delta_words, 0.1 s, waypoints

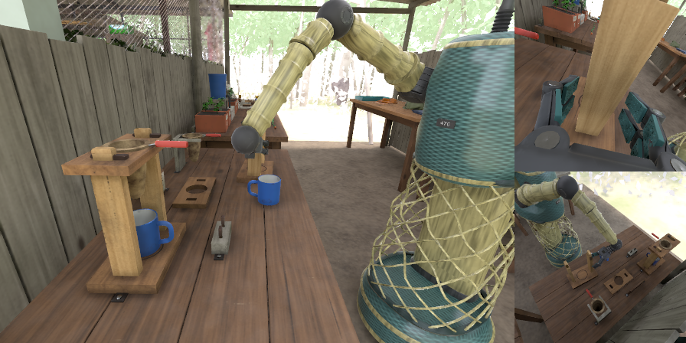R -7 280 982, 11 37 92, 99 0 -12, 76. Base. Camera 1187, 1 36 93, 100 -2 0

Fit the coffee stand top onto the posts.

R left 14 up 19 near 47 tipaway 0 B500500500
